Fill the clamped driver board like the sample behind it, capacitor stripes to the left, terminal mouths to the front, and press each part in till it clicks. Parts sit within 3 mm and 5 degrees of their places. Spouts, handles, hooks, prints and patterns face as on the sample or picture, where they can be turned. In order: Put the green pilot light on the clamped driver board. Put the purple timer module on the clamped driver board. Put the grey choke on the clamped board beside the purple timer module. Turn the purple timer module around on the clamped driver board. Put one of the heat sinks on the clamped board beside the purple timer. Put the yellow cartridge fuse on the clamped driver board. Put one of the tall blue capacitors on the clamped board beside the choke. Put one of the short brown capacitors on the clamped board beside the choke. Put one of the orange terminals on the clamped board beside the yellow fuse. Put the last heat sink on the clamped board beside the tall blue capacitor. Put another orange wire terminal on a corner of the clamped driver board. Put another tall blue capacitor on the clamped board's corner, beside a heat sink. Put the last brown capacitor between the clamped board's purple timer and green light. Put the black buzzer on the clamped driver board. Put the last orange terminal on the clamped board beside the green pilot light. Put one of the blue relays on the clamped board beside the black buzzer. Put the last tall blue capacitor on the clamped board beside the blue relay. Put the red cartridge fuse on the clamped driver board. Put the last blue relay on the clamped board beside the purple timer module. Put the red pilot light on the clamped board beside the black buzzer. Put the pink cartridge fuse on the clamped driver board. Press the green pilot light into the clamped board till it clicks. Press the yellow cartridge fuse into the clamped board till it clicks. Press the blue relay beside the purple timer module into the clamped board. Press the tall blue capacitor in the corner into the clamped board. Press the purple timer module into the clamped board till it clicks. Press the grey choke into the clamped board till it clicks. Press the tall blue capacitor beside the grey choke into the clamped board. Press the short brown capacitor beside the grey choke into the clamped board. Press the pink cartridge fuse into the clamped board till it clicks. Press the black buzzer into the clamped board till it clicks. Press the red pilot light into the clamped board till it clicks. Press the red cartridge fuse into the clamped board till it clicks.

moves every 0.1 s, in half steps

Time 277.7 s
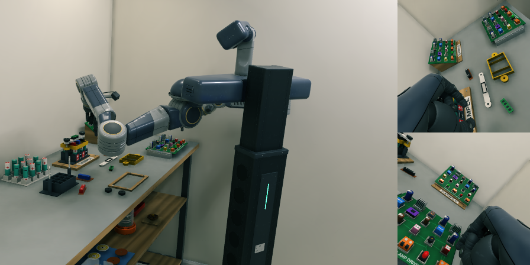C515 R494639775468595500407469520000t521544580i518545623m506544575r490540566l478538560e610597758 L409624668500600500499500400011t515472624i515435625m506457574r490460566l479461559e441603581

R597412488498510480500e567408475 Le498500504
R614430485499510478500e576420460
R622452482498510476500i500501500e575436450
R623474484498510476500e575454442
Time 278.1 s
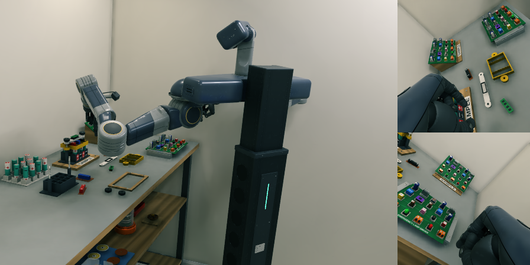C515 R519625772485599502405485528000t521544580i517547624m506544575r490540566l478538560e626579750 L409624668501600500499500400011t515472624i515435625m506457574r490460566l479461559e441603581

R616492486496510477500e565464441
R599500487497508479500
R575502489497506483500
R545500494498504489500
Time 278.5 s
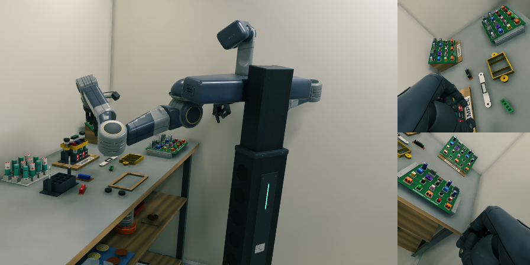C515 R538625770498600501406498534000t521544580i517548624m506544575r490540566l478538560e638573739 L409624668500600500499500400011t515472624i515435625m506457574r490460566l479461559e441603582

R523500496
R509500499499502498500
hold
hold
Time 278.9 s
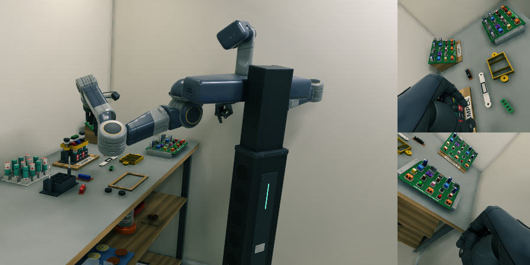C515 R540625770500600500406500535000t521544580i517548624m506544575r490540566l478538560e639573737 L409624668500600500499500400011t515472624i515435625m506457574r490460566l479461559e441603582

Ri500498500
Rt500500503i500502501m500500501
Rt499497520i499518504m499501513r500499506l500500501
Rt497478539i500538504m499511533r499503528l500497516
Rt495455539i502547500m498541546r498532551l498513540
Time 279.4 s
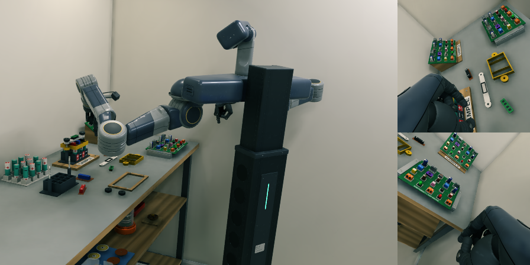C515 R540625770500600500406500535001t520540603i516567629m505545591r490538577l478537565e639573737 L409624668500600500499500400011t515472624i515435625m506457574r490460566l479461559e441603582

Rt496451522i503537496m499555534r498560546l494546545
Rt498464503i502521495m499544514r499556523l491565523
Rt499483497i503509497m500526501l497547502
Rr500515498l500523493
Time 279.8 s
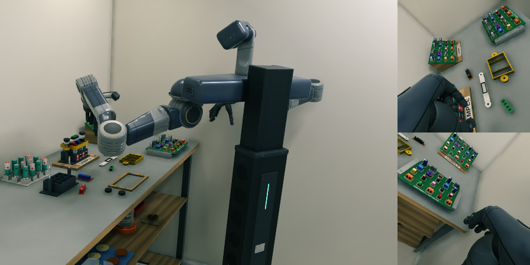C515 R540625770500600500406500535096t515490624i520601626m504601625r488599623l471596606e639573737 L409624668500600500499500400011t515472624i515435625m506457574r490460566l479461559e441603582

Rl501508496
Rm500502500
Rl500502499
hold
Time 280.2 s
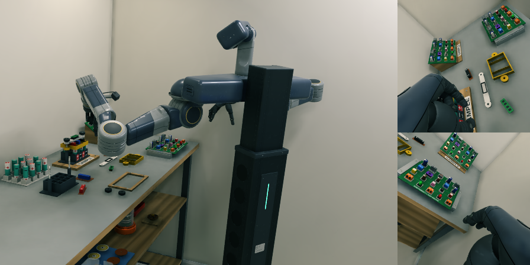C515 R540625770500600500406500535096t515488623i521601626m504606625r488606622l472604602e639573737 L409624668500600500499500400011t515472624i515435625m506457574r490460566l479461559e441603582

hold
hold
hold
hold
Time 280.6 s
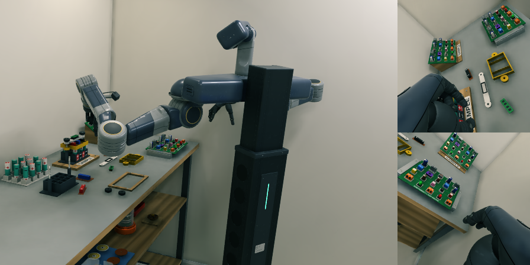C515 R540625770500600500406500535096t515488623i521601626m504606625r488606622l472605602e639573737 L409624668500600500499500400011t515472624i515435625m506457574r490460566l479461559e441603582

hold
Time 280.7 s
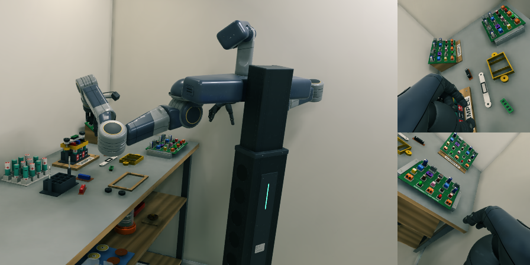C515 R540625770500600500406500535096t515488623i521601626m504606625r488606622l472605602e639573737 L409624668500600500499500400011t515472624i515435625m506457574r490460566l479461559e441603582

hold
hold
hold
hold
hold
hold
hold
hold
hold
hold
hold
hold
hold
hold
hold
hold
hold
hold
hold
hold
hold
hold
hold
hold
hold
hold
hold
hold
hold
hold
hold
hold
hold
hold
hold
hold
Ri500504499
done
